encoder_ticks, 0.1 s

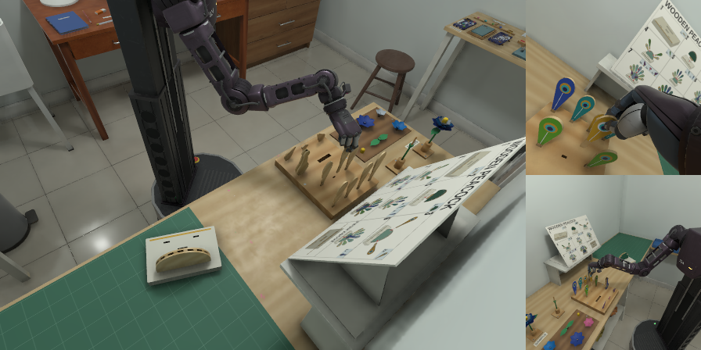R joints 28 7 1 90 -26 -80 44, 585 -298 163, 19 -12 -97, 63 -75 21, 0, tips 12 33 104, 20 42 105, 6 44 105, -8 33 51, -18 33 46. Torso joints 791. Base. Camera 370 -958 791, -2 63 -78, 99 13 8
2363,2132,2059,3077,1750,1134,2548,0,12,33,104,20,42,105,6,44,105,-8,33,51,-18,33,46,791,0,0,2048

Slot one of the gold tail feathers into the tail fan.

2439,2069,2198,3043,1639,1118,2391,0,19,72,77,13,20,92,3,23,91,-8,33,49,-17,33,44,790,0,0,2048
